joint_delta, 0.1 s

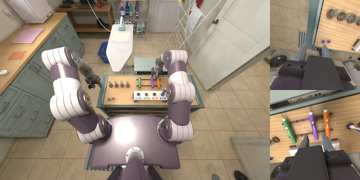R joints 1 53 12 76 1 32 0, 569 -195 141, 11 0 -99, -2 -100 -1, 46. L joints 21 22 36 89 0 33 -21, 426 328 189, 0 0 -100, 0 -100 0, 52. Torso joints 849. Base. Head 0 60. Camera 10 1 858, 50 0 -87, 0 -100 0

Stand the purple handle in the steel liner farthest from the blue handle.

R494659435324496657504500 L500500500500500501500500 B500500500
